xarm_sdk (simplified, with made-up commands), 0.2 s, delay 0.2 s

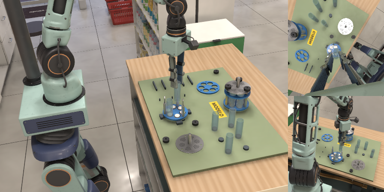R 433 -44 193, 0 0 -100, -75 -66 0, 24. Base. Camera 148 -1032 832, 13 82 -56, 98 -20 -7
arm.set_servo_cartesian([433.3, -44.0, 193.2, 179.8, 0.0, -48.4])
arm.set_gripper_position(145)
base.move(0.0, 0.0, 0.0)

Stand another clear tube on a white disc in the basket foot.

arm.set_servo_cartesian([434.0, -43.6, 153.7, 179.2, 1.1, -48.3])
arm.set_gripper_position(86)
base.move(-0.1, 0.1, 0.0)
